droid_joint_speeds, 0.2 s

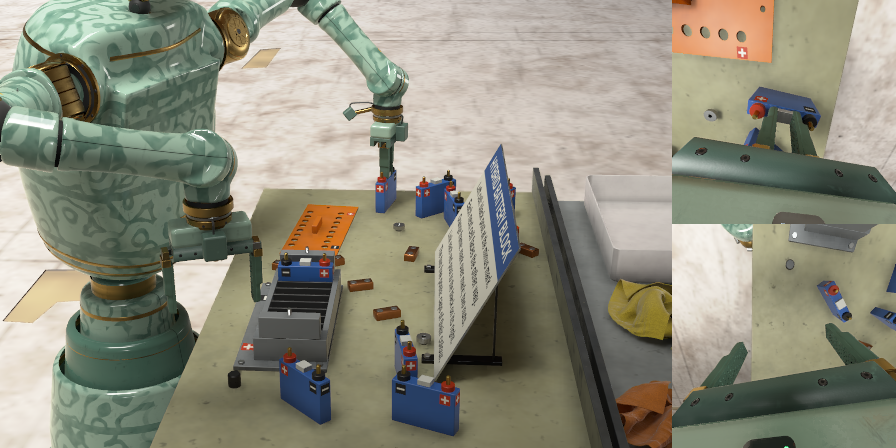R joints 123 64 -120 112 -112 92 -117, 461 -334 208, -1 1 -100, 72 70 0, 110. L joints 31 105 -64 102 112 -54 23, 290 582 84, -1 -1 -100, -18 98 -1, 20. Torso joints 258. Base. Camera 1272 -1441 875, -45 81 -38, 88 48 -2

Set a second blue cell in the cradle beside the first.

[0.00, 0.02, 0.00, 0.00, 0.00, 0.00, -0.01, 0.00, 0.03, 0.19, 0.14, 0.26, 0.04, -0.15, 0.12, 1.00, 0.000, 0.000, 0.000, 0.00]
